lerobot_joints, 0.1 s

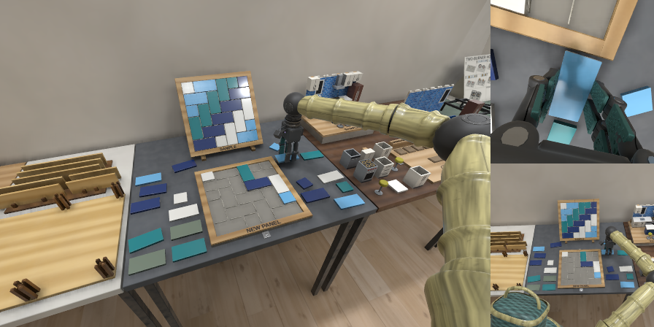R joints 98 49 73 83 -83 -80 -62, 856 -362 48, 0 0 -100, 100 9 0, 47. Torso joints 623. Base. Camera 134 -19 623, 76 -16 -63, -21 -98 0
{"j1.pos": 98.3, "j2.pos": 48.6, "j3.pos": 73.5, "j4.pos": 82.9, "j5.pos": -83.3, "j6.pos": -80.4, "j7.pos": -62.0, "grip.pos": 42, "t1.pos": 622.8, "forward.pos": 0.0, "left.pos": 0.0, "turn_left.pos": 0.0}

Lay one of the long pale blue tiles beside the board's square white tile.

{"j1.pos": 98.6, "j2.pos": 46.9, "j3.pos": 74.8, "j4.pos": 84.7, "j5.pos": -83.4, "j6.pos": -81.7, "j7.pos": -58.4, "grip.pos": 34, "t1.pos": 624.5, "forward.pos": 0.0, "left.pos": 0.0, "turn_left.pos": 0.0}
